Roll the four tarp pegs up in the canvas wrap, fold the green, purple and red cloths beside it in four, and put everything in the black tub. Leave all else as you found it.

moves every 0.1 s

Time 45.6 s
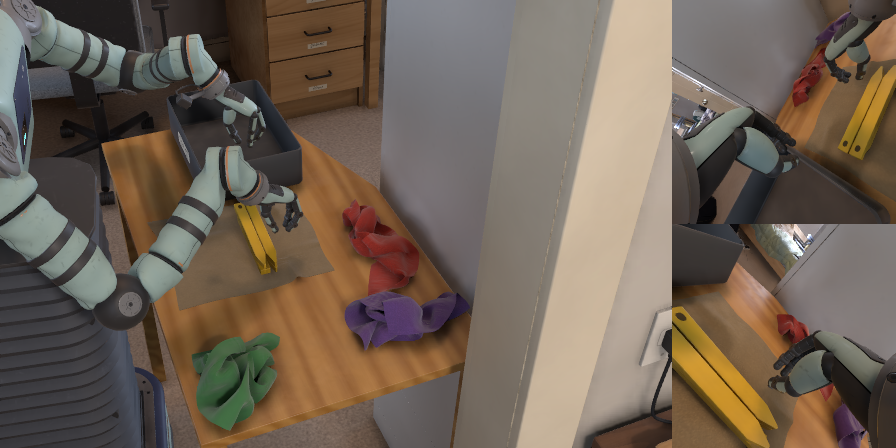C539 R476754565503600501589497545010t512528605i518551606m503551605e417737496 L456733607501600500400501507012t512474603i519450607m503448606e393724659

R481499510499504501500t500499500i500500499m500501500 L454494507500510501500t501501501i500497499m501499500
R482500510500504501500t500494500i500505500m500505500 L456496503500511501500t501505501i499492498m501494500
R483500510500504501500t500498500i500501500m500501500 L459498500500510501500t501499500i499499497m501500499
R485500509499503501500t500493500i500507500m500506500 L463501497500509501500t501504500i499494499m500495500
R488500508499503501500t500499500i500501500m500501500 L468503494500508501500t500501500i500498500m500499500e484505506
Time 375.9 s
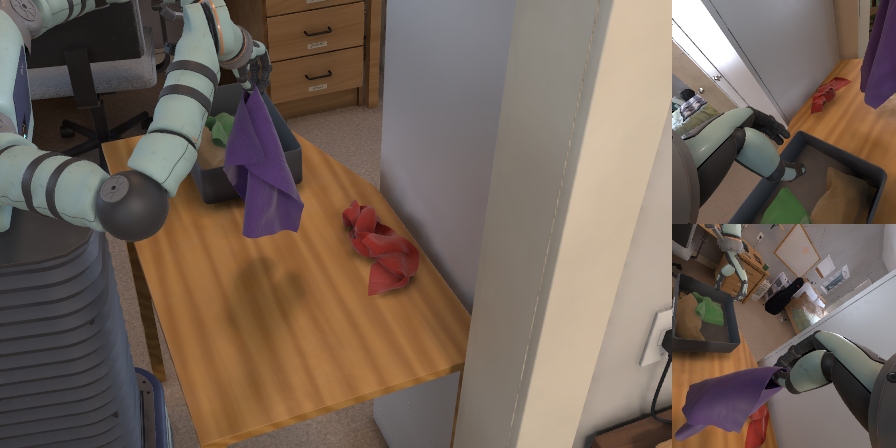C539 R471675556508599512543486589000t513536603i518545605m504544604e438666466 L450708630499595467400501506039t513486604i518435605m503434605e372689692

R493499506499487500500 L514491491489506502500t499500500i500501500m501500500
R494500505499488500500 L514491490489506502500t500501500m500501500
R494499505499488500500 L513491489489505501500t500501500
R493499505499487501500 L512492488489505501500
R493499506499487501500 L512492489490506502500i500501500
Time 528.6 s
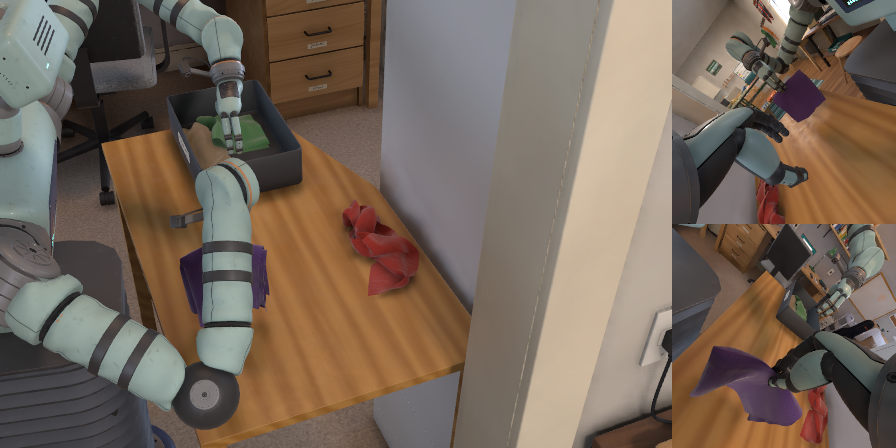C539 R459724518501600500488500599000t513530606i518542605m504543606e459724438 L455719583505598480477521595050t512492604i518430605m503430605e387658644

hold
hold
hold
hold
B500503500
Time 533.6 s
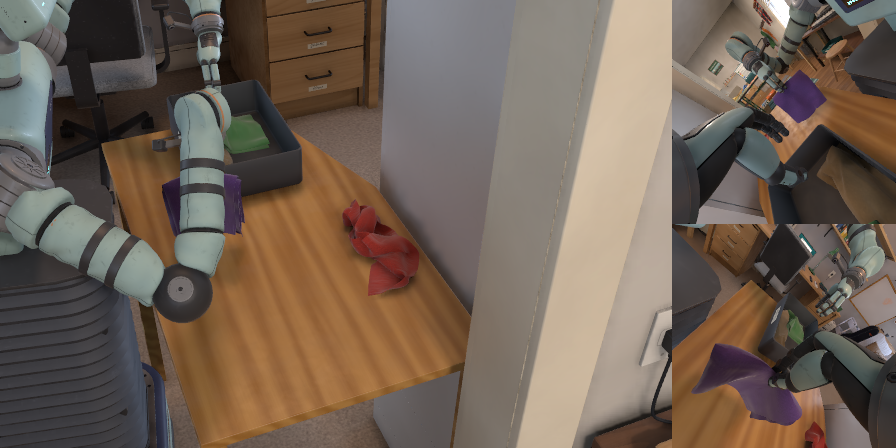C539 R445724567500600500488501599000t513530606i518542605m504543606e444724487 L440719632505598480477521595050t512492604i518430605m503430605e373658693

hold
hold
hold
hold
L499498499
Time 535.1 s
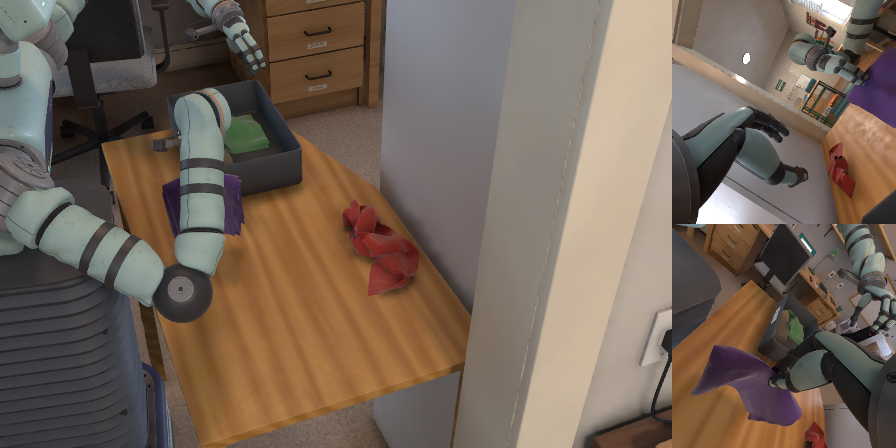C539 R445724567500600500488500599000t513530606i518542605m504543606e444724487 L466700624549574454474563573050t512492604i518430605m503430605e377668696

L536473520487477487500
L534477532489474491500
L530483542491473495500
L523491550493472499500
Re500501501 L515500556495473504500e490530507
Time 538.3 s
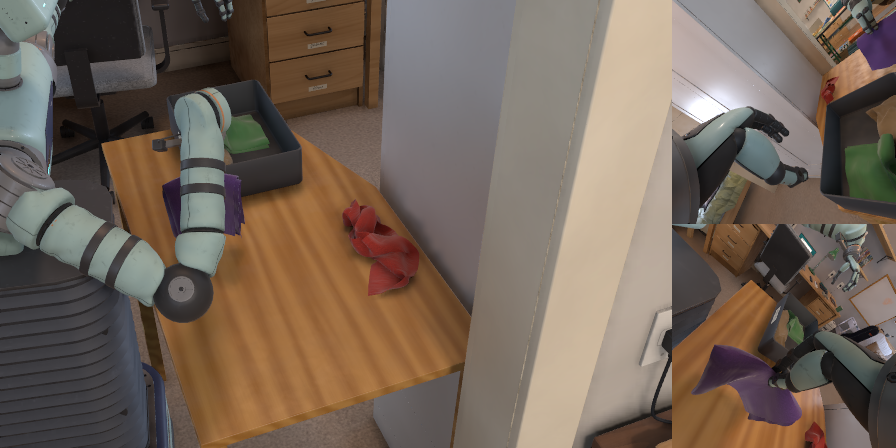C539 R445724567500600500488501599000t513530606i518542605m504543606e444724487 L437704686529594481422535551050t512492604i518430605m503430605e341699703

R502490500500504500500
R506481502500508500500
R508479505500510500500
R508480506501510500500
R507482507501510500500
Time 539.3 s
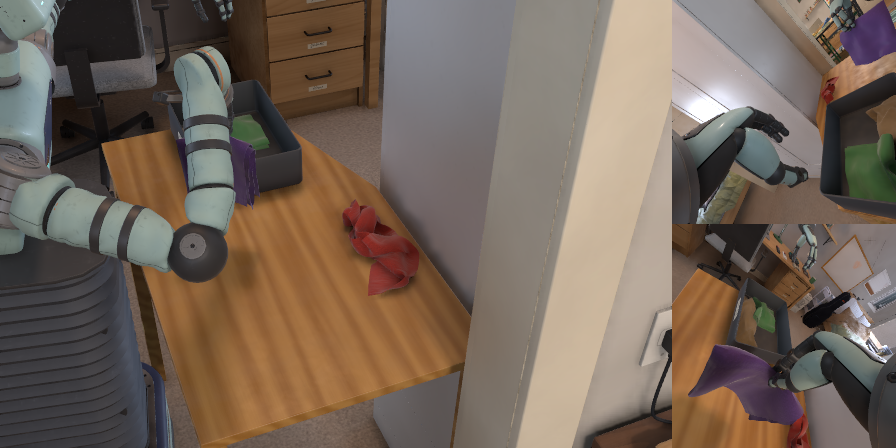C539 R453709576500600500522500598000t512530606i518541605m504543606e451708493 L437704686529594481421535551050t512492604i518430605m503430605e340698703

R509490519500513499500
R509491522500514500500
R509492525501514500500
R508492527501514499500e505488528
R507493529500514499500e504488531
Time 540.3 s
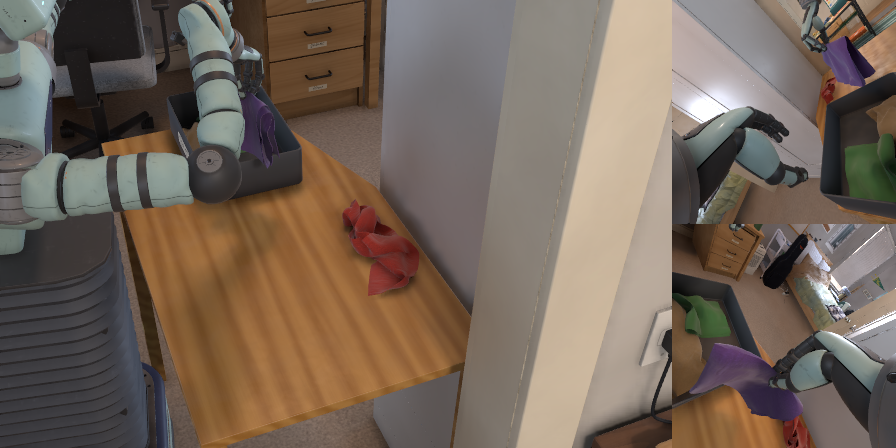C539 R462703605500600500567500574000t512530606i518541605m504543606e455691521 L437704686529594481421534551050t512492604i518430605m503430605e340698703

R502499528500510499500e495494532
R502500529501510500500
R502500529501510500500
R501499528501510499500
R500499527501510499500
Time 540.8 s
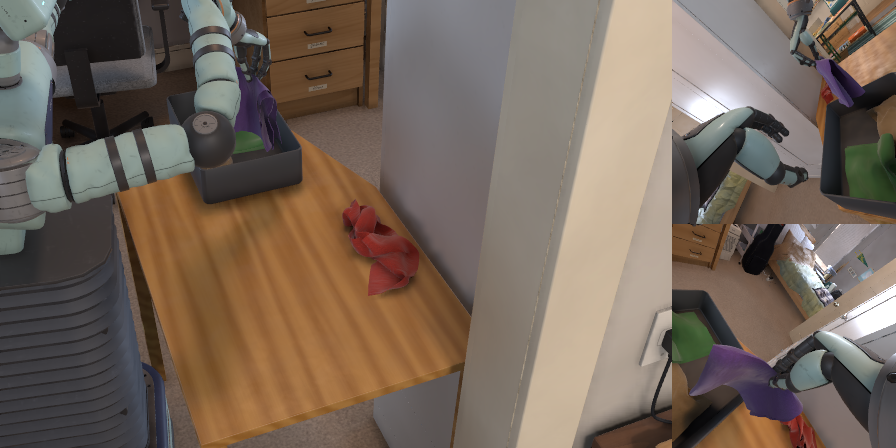C539 R464704620500600500579500561000t512530606i518541605m504543606e451686537 L437704686529594481421534551050t512492604i518430605m503430605e340698703

R500500524500511500500
R500501520500511500500
R500501517501510499500
R500503513501507499500
R499505510501505499500
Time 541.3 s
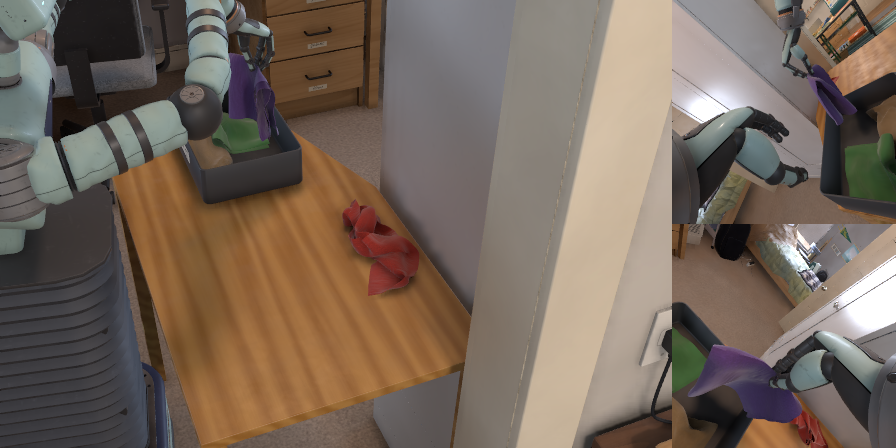C539 R464705633500600500590500544000t512530606i518541605m504543606e445682550 L437704686529594481421535551050t512492604i518430605m503430605e340698703

R499507508501504498500
R499510507501503498500
R499512506501503498500
R499512504501504499500
R499507501
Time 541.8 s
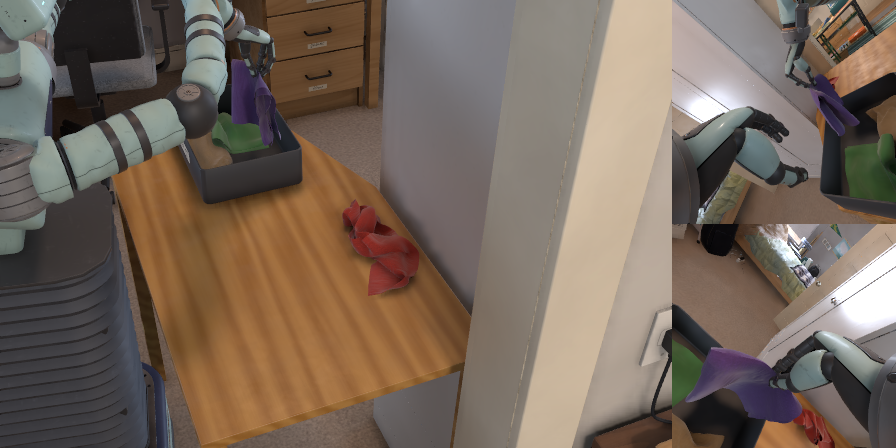C539 R465711638503600501593497537000t512530606i518541605m504543606e442685554 L437704686529594481421535551050t512492604i518430605m503430605e340698703

hold
hold
hold
hold
R499498498
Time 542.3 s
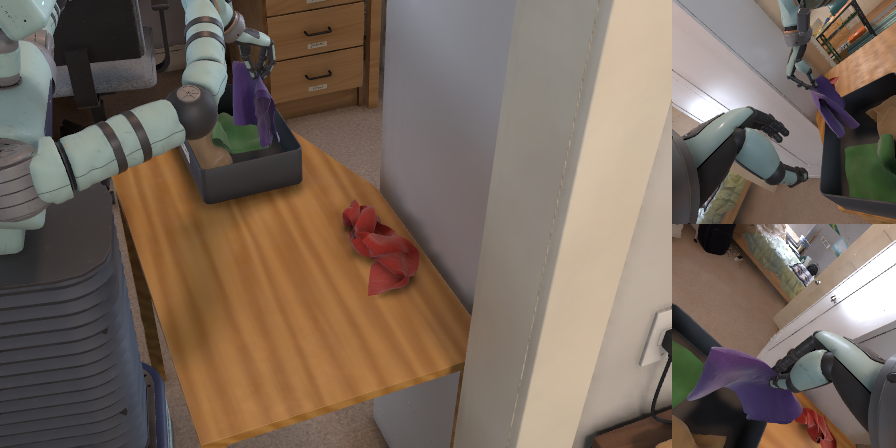C539 R465712638503600501593497537000t512530606i518541605m504543606e442685555 L437704686529594481422535551050t512492604i518430605m503430605e340698703

R499498497
hold
hold
hold
hold
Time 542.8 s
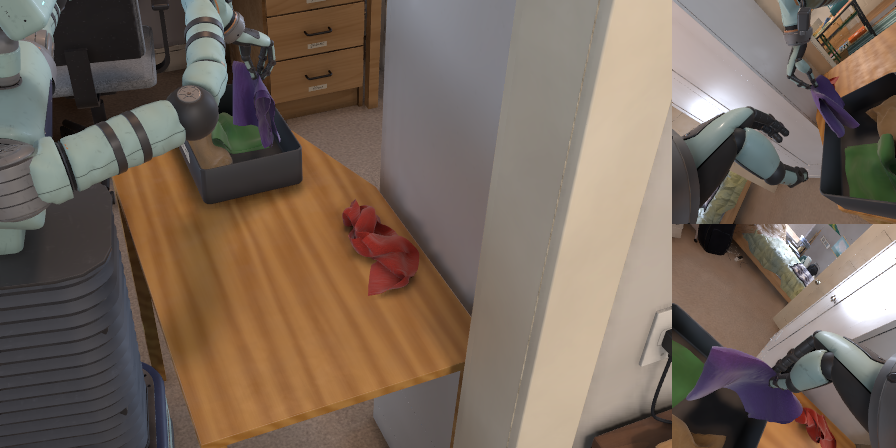C539 R465712637503600501593497537000t512530606i518541605m504543606e443685554 L437704686529594481422535551050t512492604i518430605m503430605e340698703

hold
hold
hold
hold
hold
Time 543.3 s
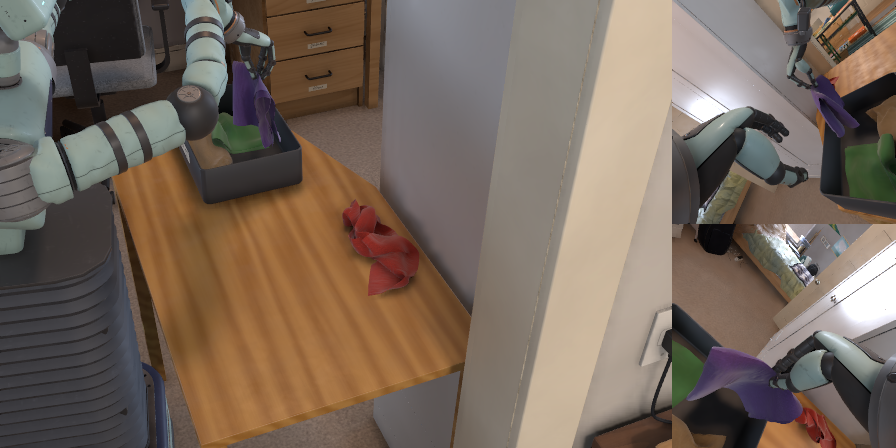C539 R465712637503600501593497537000t512530606i518541605m504543606e443685554 L437704686529594481422535551050t512492604i518430605m503430605e340698703

hold
R499504498500501499500
R500510498501503498500
R501512498501503497500
R502512498501503498500
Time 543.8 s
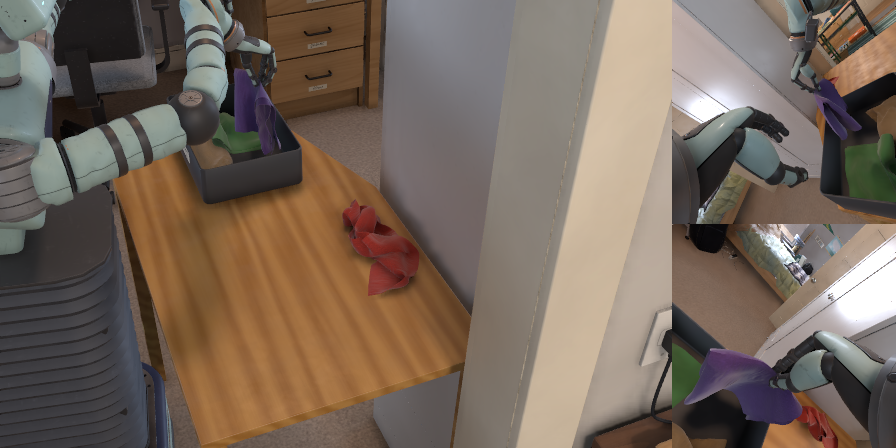C539 R465717637506600502594494534000t511530606i518541605m504543606e443687554 L437704686529594481421535551050t512492604i518430605m503430605e340698703

R502511498501503498500
R503510499501503497500
R504510500501503497500
R505509500501503497500
R506509500501503497500
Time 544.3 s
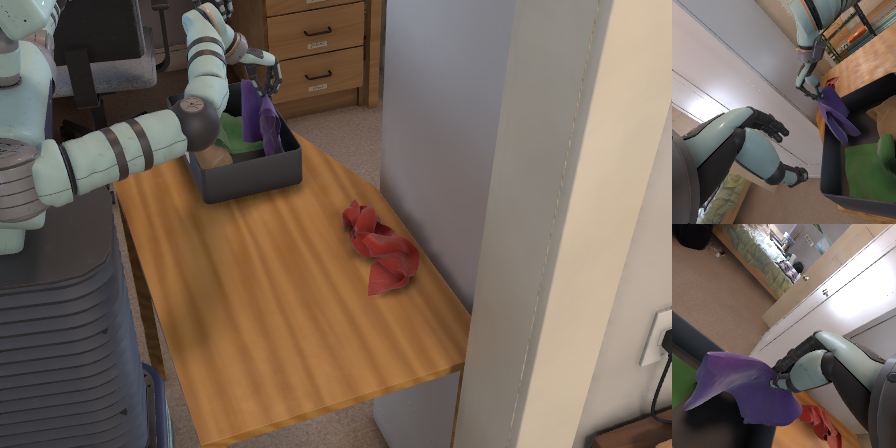C539 R468723638511599503595489528000t511530606i518541605m504543606e443691554 L437704686529594481422535551050t512492604i518430605m503430605e340698703

R506508501501503497500
R507507501501503497500
R507506501501503497500
R506505501501503497500
R506504501501503497500
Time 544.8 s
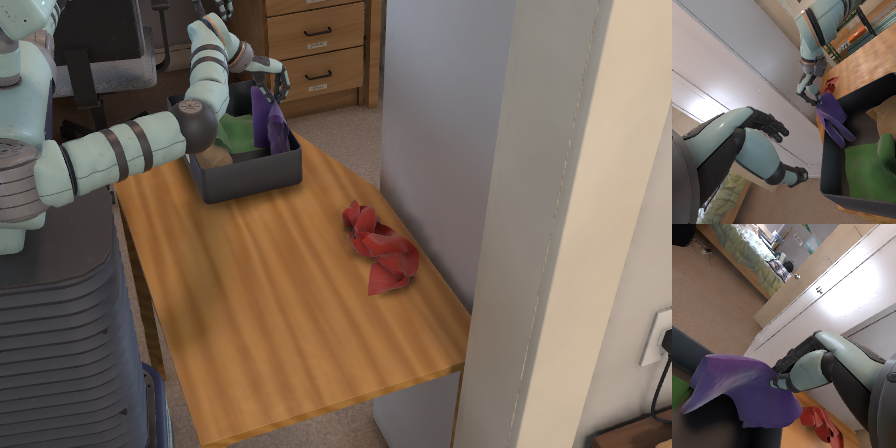C539 R473728639517599504596483522000t511530606i518541605m504543606e442693556 L437704686529594481421535551050t512492604i518430605m503430605e340698703

R506503501501502497500
R506503501501502497500
R505502501501502497500
R505501501501502497500
hold
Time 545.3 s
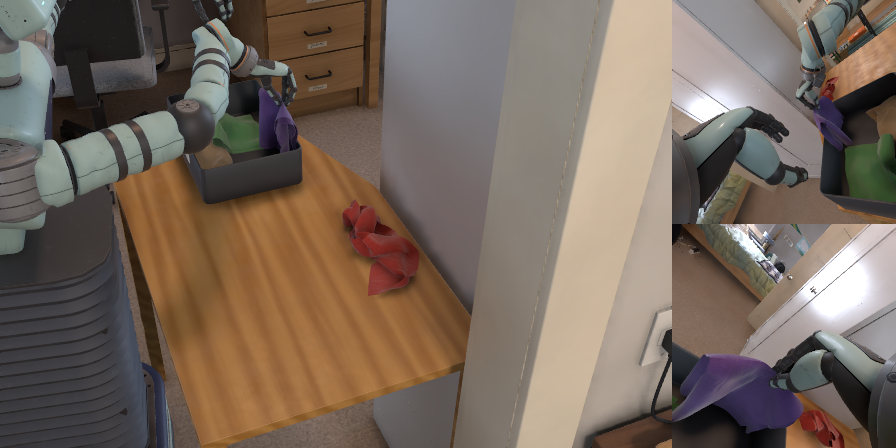C539 R477730640522598504596478518000t511530606i518541605m504543606e440695558 L437704686529594481421535551050t512492604i518430605m503430605e340698703

R500498499500501499500
hold
hold
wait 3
R496501497
R494504496500499500500
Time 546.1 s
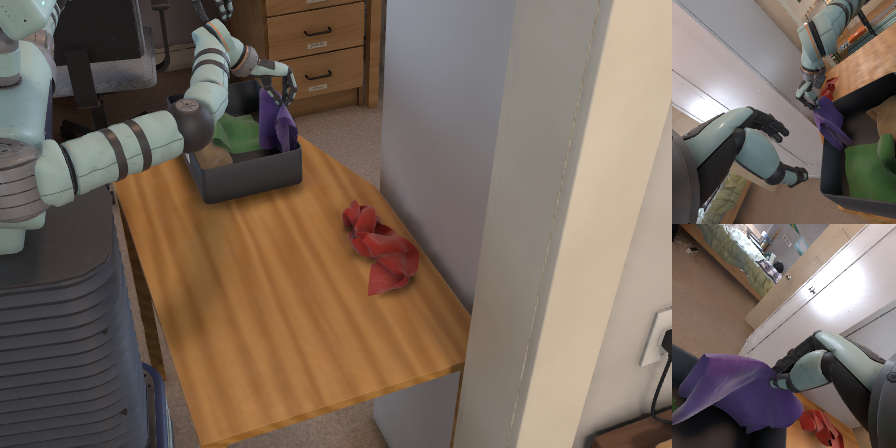C539 R476730640522597504596477518000t511530606i518541605m504543606e440695558 L437704686529594481422535551050t512492604i518430605m503430605e340698703

R493504496
R492502496500499500500
R491502496500498500500
R491501496
R490501495500499500500
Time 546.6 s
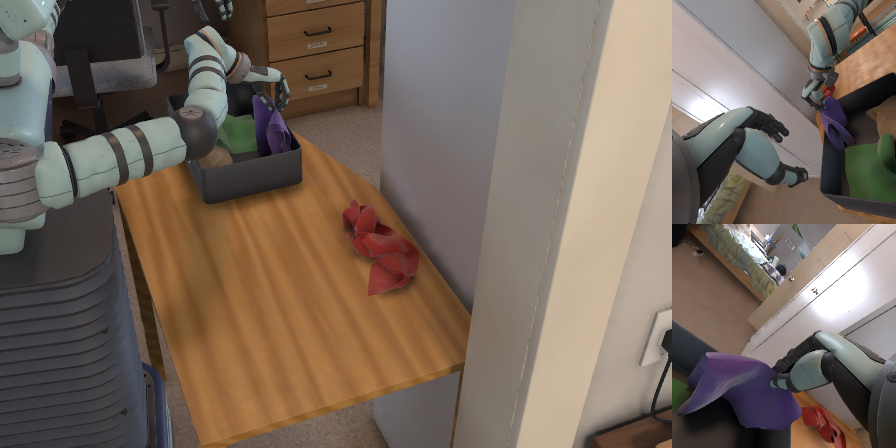C539 R472732639522597504595477521000t511530606i518541605m504543606e441697556 L437704686529594481422535551050t512492604i518430605m503430605e340698703

R490501495500499500500
R490500495500498500500
R489501495
R488502495500499500500
R488503495500499500500
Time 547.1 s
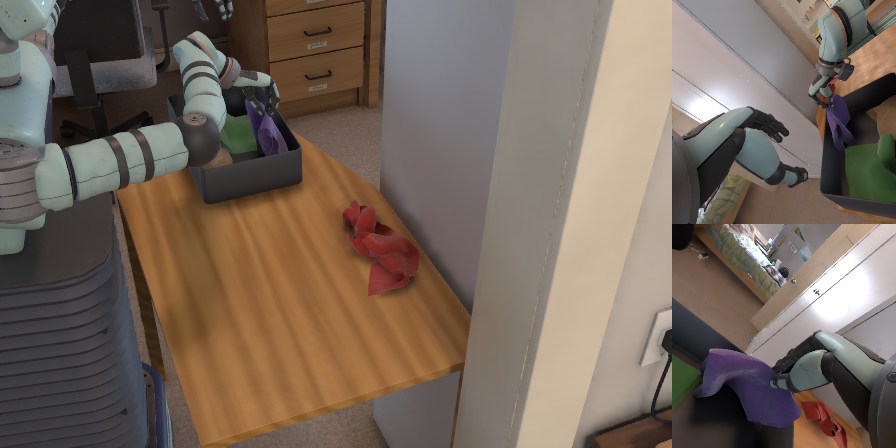C539 R467734637522597505595477523000t511530606i518541605m504543606e443699554 L437704686529594481422535551050t512492604i518430605m503430605e340698703

R488503495500498500500
R488504495
R488505495500499500500
R487506495500499500500
R487506495500498500500
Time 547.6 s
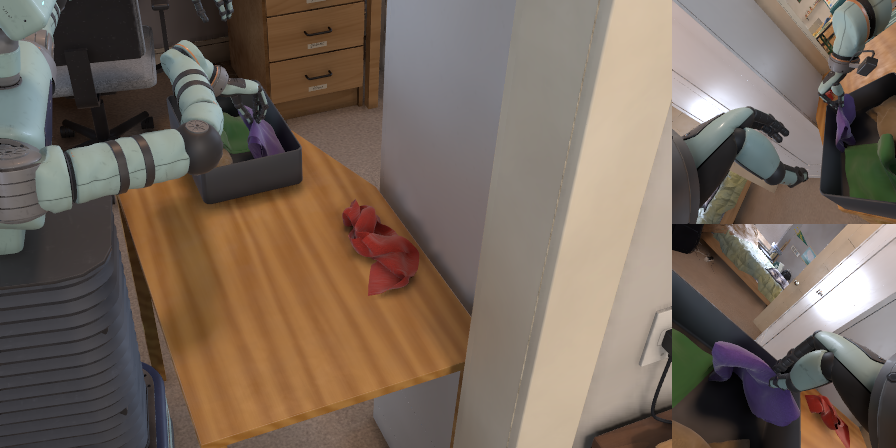C539 R460737635522597506594477526000t511530606i518541605m504543606e444702552 L437704686529594481422535551050t512492604i518430605m503430605e340698703

R487506494
R487507494500499501500
R487508495500498501500
R488508495500498500500
R489508495
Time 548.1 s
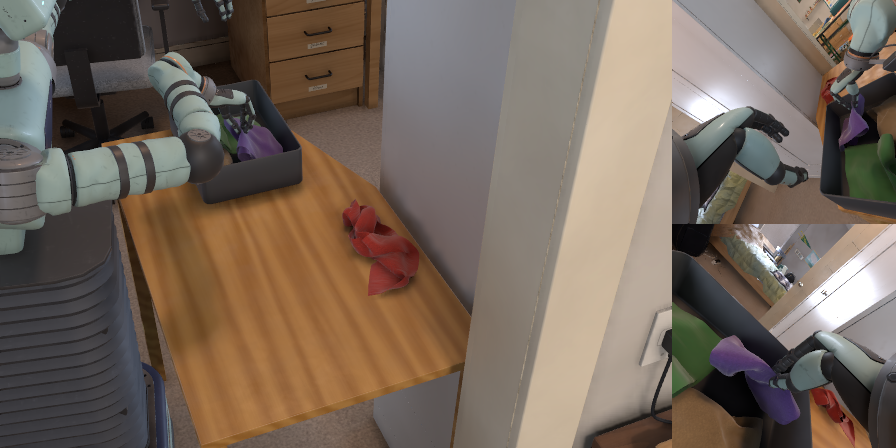C539 R454742633522597506593477529000t511530606i518541605m504543606e444705550 L437704686529594481422535551050t512492604i518430605m503430605e340698703

R489508496500499500500e500503500
R490508496500498501500
R491508495
R492507496500499501500
R492507496499498501500
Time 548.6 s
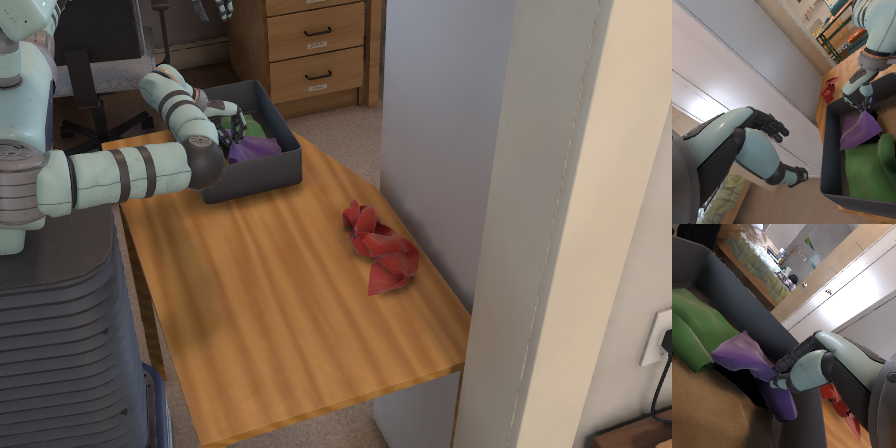C539 R449747631521598507593478531000t511530606i518541605m504543606e444708550 L437704686529594481421535551050t512492604i518430605m503430605e340698703

R492507496
R495504497
hold
hold
hold
R506490502500500501500
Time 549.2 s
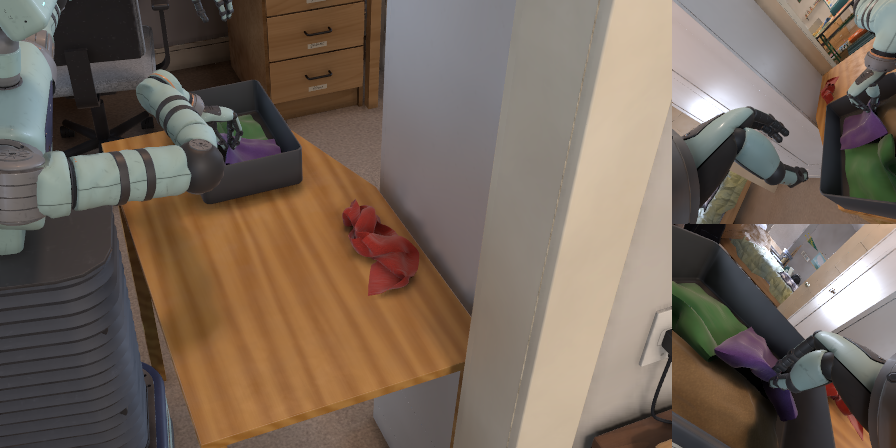C539 R447750630520598506592479533000t511530606i518541605m504543606e444709549 L437704686529594481421535551050t512492604i518430605m503430605e340698703

R513483504
R516481504500500502500
R515480504500500502500
R513479504500500502500
R512480504499500502500
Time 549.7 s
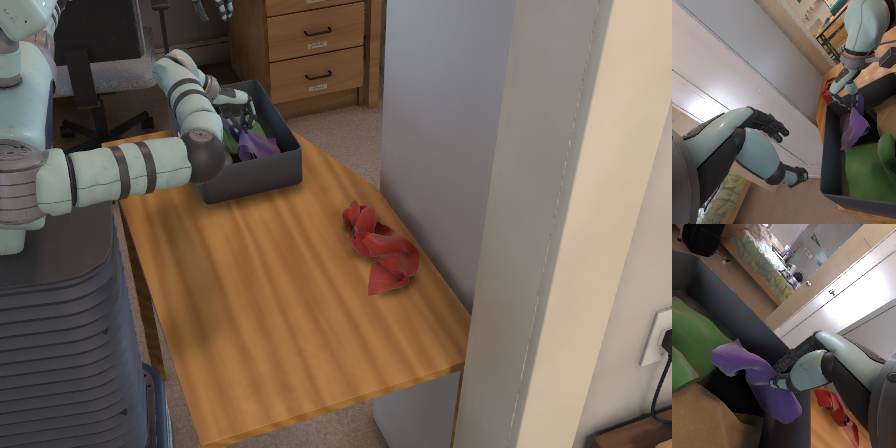C539 R455741633516599506593483533000t511530606i518541605m504543606e445704550 L437704686529594481421535551050t512492604i518430605m503430605e340698703

R512480503499500503500
R511479503499499503500
R511478503499499504500
R510478502499500504500
R507480502499500504500
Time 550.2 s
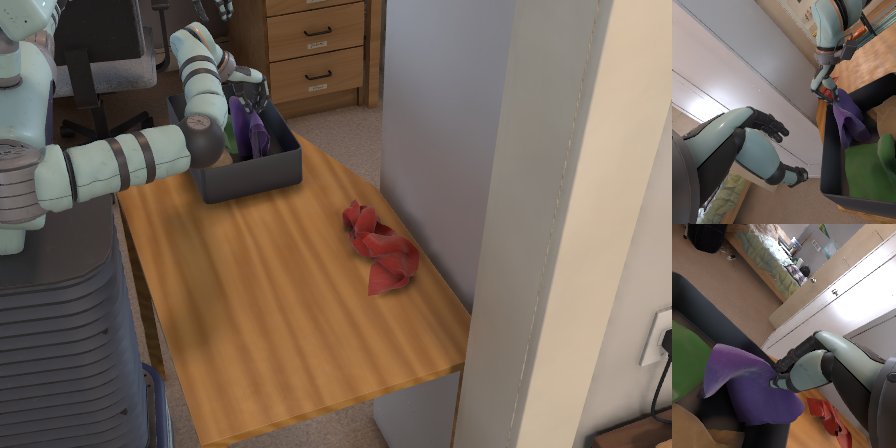C539 R461730635509600503594491534000t511530606i518541605m504543606e445697551 L437704686529594481421535551050t512492604i518430605m503430605e340698703

R504481501499500504500
R500481499499500504500
R496481497499500504500
R492482496498500504500
R490483495498500504500
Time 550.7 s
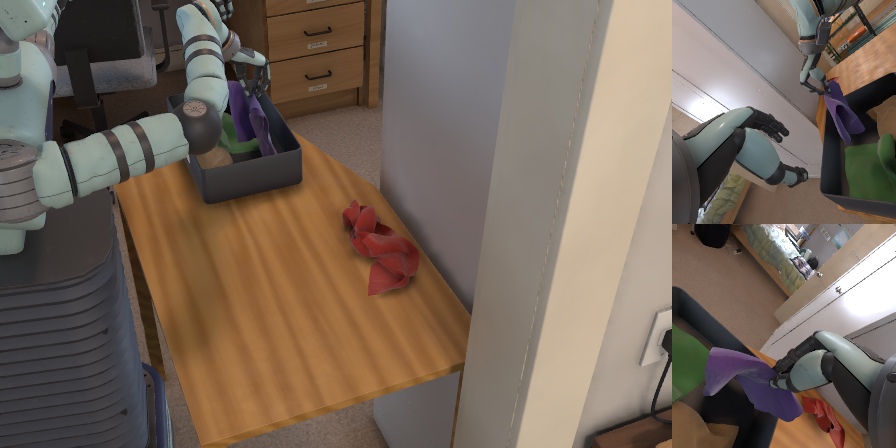C539 R461721635501600500594499534000t511530606i518541605m504543606e444691553 L437704686529594481421535551050t512492604i518430605m503430605e340698703

R489486495499500504500
R489489495499500504500
R489493495498500504500
R489496495499500503500
R489497495499500503500
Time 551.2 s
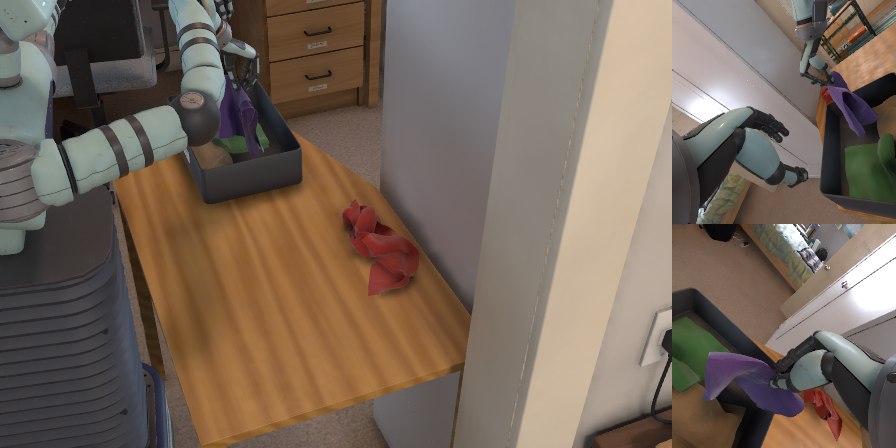C539 R455716633494600498594507534000t511530606i518541605m504543606e444688553 L437704686529594481422535551050t512492604i518430605m503430605e340698703

R489498495499500503500
R489498495499501502500
R488497494499500503500
R488498494499500503500
R489498495499500503500
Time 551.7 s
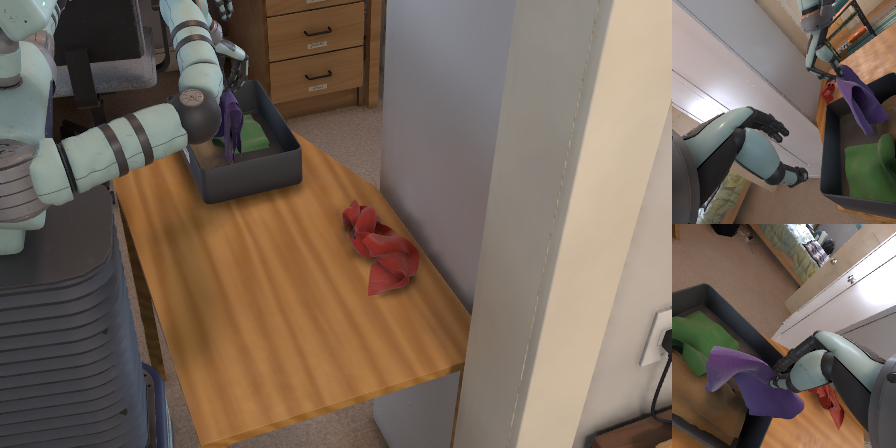C539 R450716631489599496593512534000t511530606i518541605m504543606e444686552 L437704686529594481422535551050t512492604i518430605m503430605e340698703

R493498497
hold
hold
hold
R499498498
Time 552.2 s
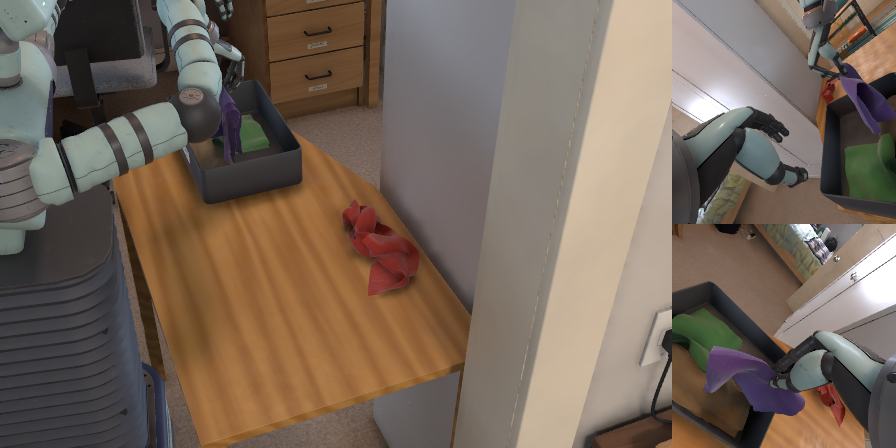C539 R448716631487599495593514533000t511530606i518541605m504543606e444685552 L437704686529594481421535551050t512492604i518430605m503430605e340698703

hold
hold
hold
hold
hold
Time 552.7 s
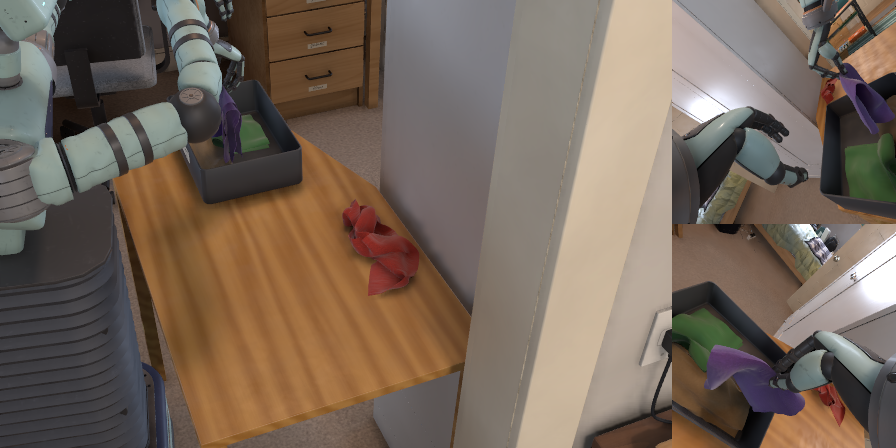C539 R448716631487599495593514533000t511530606i518541605m504543606e444685552 L437704686529594481422535551050t512492604i518430605m503430605e340698703

hold
hold
hold
hold
hold
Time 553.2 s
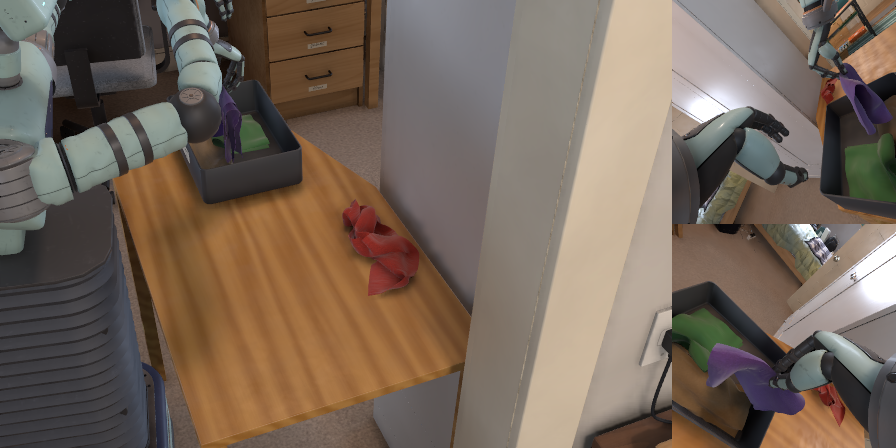C539 R448716631487599495593514533000t511530606i518541605m504543606e444685552 L437704686529594481422535551050t512492604i518430605m503430605e340698703

hold
hold
hold
hold
hold
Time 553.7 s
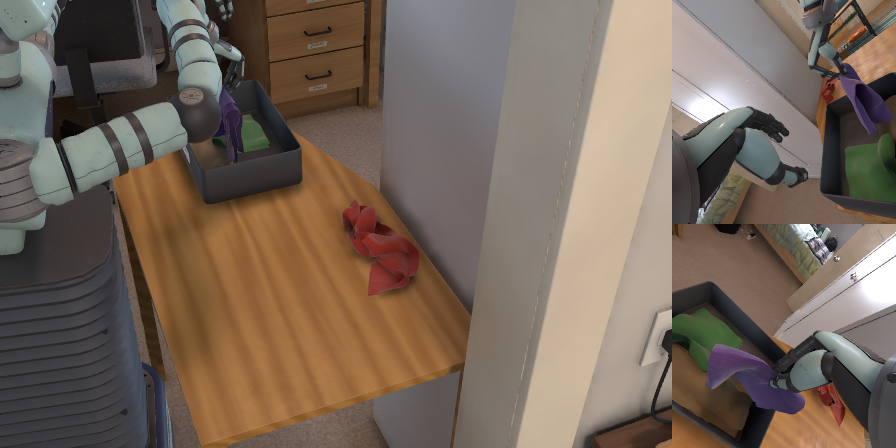C539 R448716631487599495593514533000t511530606i518541605m504543606e444685552 L437704686529594481422535551050t512492604i518430605m503430605e340698703

hold
hold
hold
hold
hold
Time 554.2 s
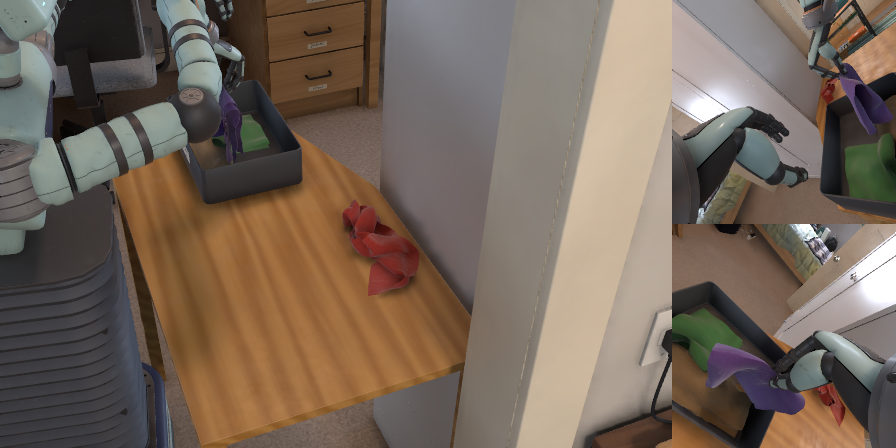C539 R448716631487599495593514533000t511530606i518541605m504543606e444685552 L437704686529594481422535551050t512492604i518430605m503430605e340698703

hold
hold
hold
hold
R494499495
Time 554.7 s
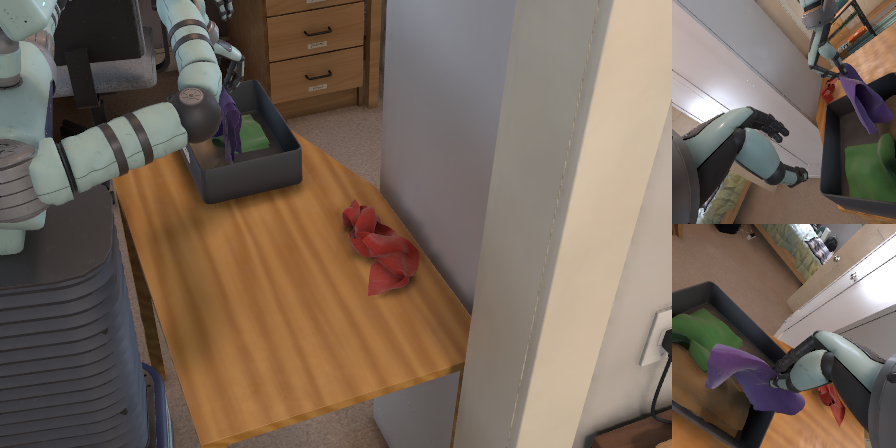C539 R448716631487599495593514533000t511530606i518541605m504543606e444685552 L437704686529594481422535551050t512492604i518430605m503430605e340698703

R488500492
R486501492500500501500
R488501493
R490501494499500501500
R492501494
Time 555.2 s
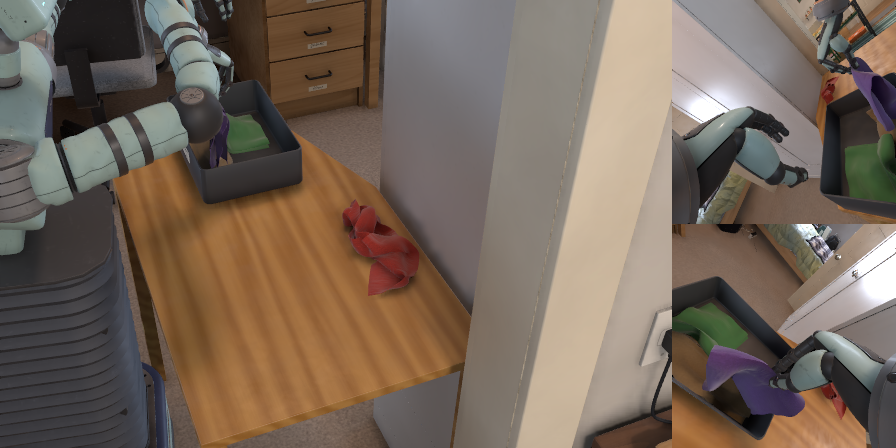C539 R442717627486599495593515533000t511530606i518541605m504543606e445684550 L437704686529594481422535551050t512492604i518430605m503430605e340698703

R493501495499500501500
R494502496500500502500
R494502497500500502500
R495502497
R496502498499500501500
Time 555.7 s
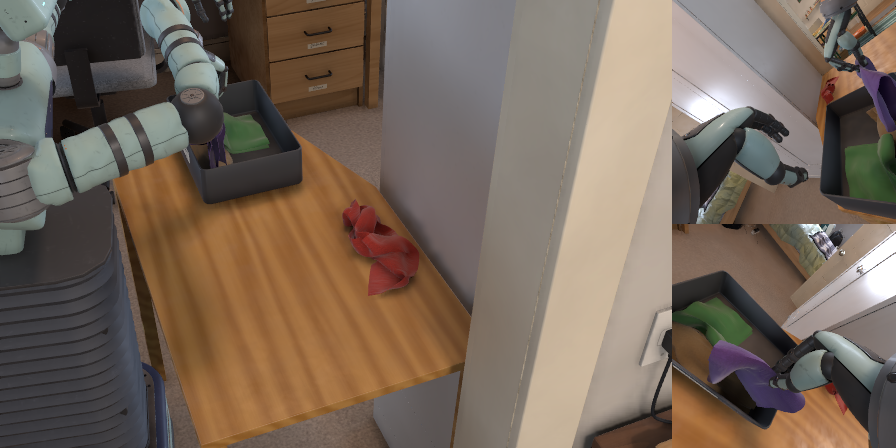C539 R439719626484599494593517533000t511530606i518541605m504543606e446684549 L437704686529594481422535551050t512492604i518430605m503430605e340698703

R498503498499500502500
R502504500499500503500
R507505501499500503500
R510506502499500503500
R512507503499500503500
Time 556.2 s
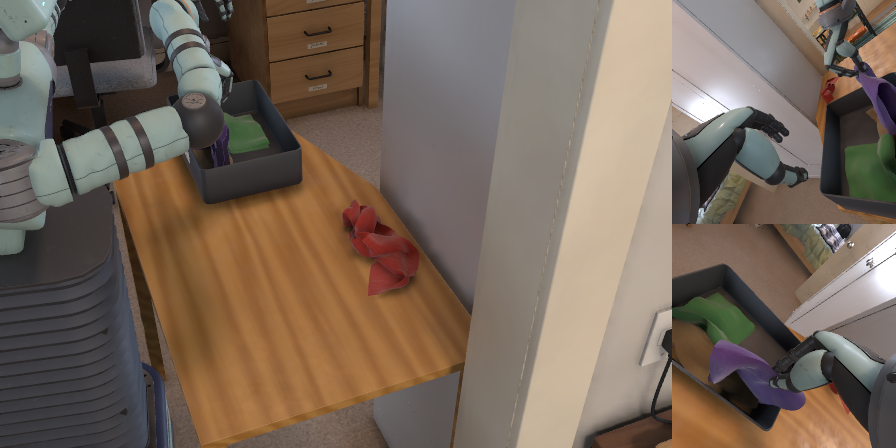C539 R441723627479597492592523533000t511530606i518541605m504543606e446687550 L437704686529594481421535551050t512492604i518430605m503430605e340698703

R512506503500500502500
R511506503500500502500
R511506503500500502500
R512505503500500502500e497512505
R512506503499500502500
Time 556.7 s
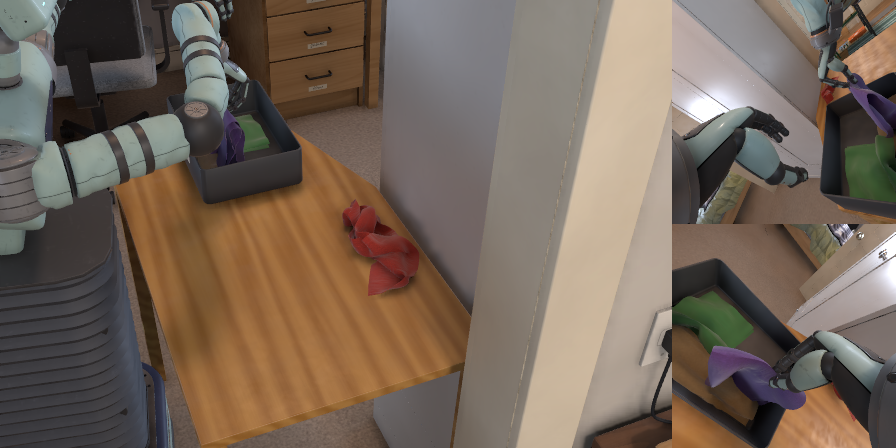C539 R448727629474596491590528533000t511530606i518541605m504543606e445692551 L437704686529594481421535551050t512492604i518430605m503430605e340698703

R511507503
R511508503500500501500
R511509503
R510509503
R510510503
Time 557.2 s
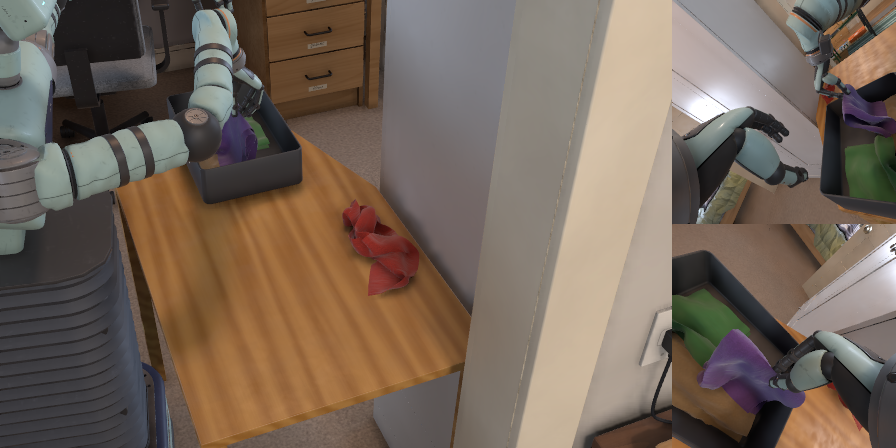C539 R454732631472595490590530532000t511530606i518541605m504543606e443696554 L437704686529594481421535551050t512492604i518430605m503430605e340698703

R509511502
R509511502
R509512502501500498500
R507513502501500497500
R506513501501500497500
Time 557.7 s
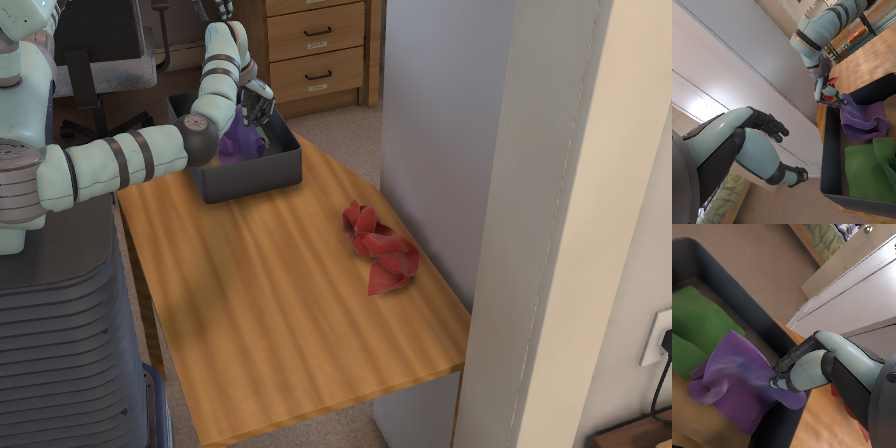C539 R460740634474596490590528533000t511530606i518541605m504543606e442700555 L437704686529594481421535551050t512492604i518430605m503430605e340698703

R506513501502501497500
R506514501502500497500
R505514501501500497500
R503508500
hold
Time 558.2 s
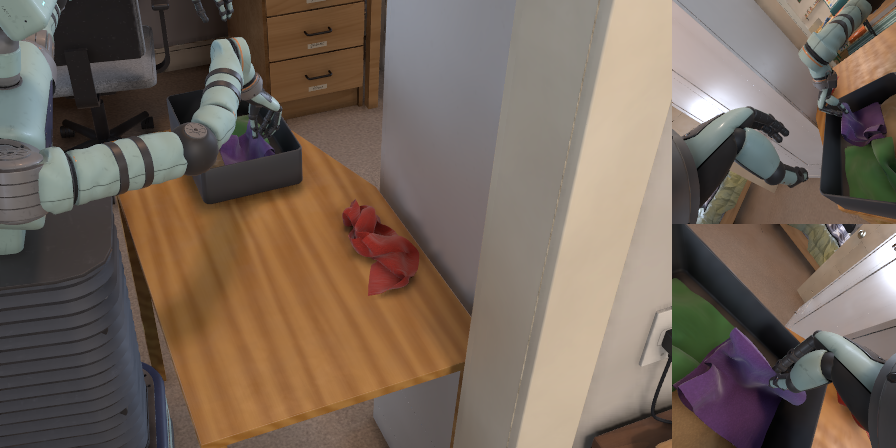C539 R464747635478597492592523533000t511530606i518541605m504543606e441704556 L437704686529594481421535551050t512492604i518430605m503430605e340698703

hold
hold
R493488496500500499500
R488477494
R487473494501500499500
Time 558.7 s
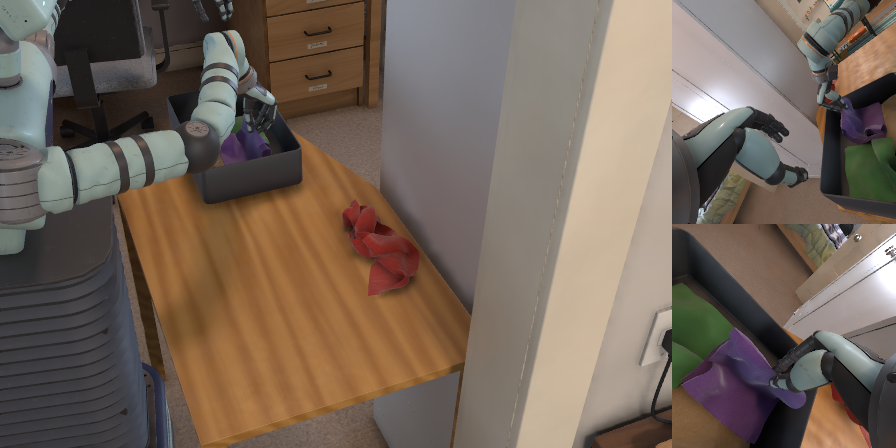C539 R461741634480598492592522533000t511530606i518541605m504543606e442703554 L437704686529594481422535551050t512492604i518430605m503430605e340698703

R486474494
R486475494
R486476494500500499500
R486477493
R485477493500500499500
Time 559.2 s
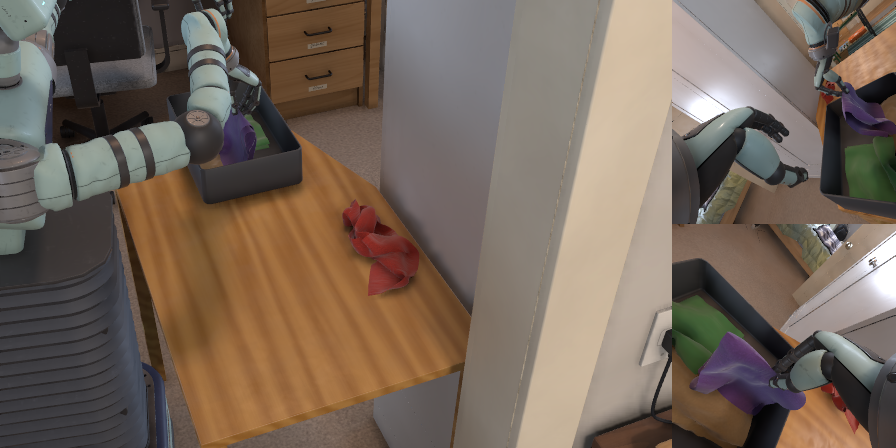C539 R453729631482598493592520533000t511530606i518541605m504543606e444696552 L437704686529594481422535551050t512492604i518430605m503430605e340698703

R485478493500500499500
R485480493500500499500
R485484494500500499500
R485488493500500499500
R485492493
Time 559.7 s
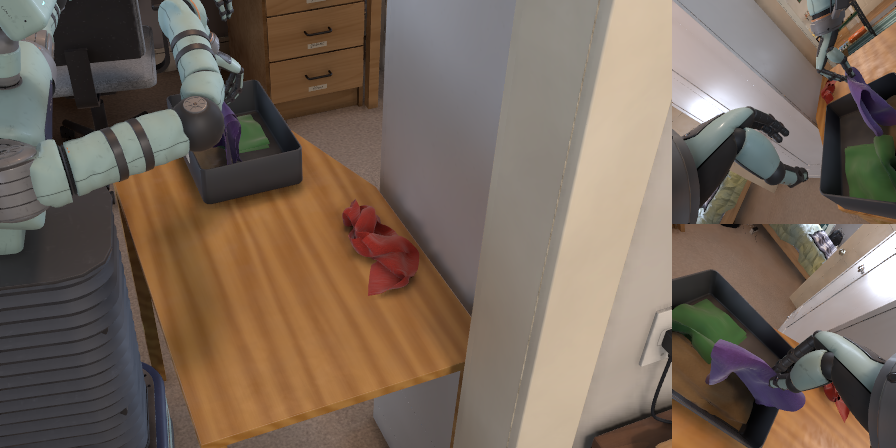C539 R446721628484599494593517533000t511530606i518541605m504543606e445688550 L437704686529594481422535551050t512492604i518430605m503430605e340698703

R486495493
R486497494
R486498494
R488498494e500501500
R490498495
